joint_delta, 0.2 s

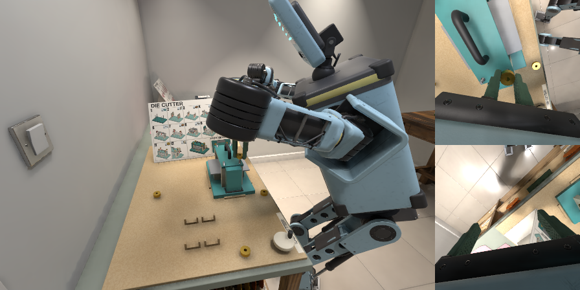R joints 107 46 -57 127 -79 115 -98, 383 -202 1041, 0 0 -100, 0 100 0, 110. L joints 147 46 -109 134 107 -79 168, 356 176 999, 1 0 -100, -100 7 -1, 25. Torso joints 408. Base. Camera 188 816 1359, 33 -84 -43, -93 -36 -3

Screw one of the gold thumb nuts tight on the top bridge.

L499499499499500501504488 B500500500
